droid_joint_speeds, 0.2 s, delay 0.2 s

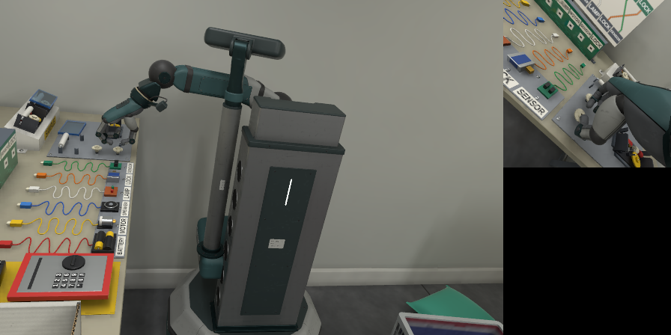R joints -97 -4 89 59 0, -14 469 809, 0 0 -100, -12 99 0, 9, tips 18 30 106, 18 64 108, 6 43 74. Torso joints 121. Base. Camera -1118 366 1290, 88 -23 -41, -18 -97 16

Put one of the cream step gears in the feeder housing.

[0.00, -0.01, 0.03, -0.02, 0.00, 0.90, 0.000, 0.000, 0.000, 0.000, 0.000, 0.000, 0.000, 0.000, 0.000, 0.000, 0.000, 0.000, 0.00]
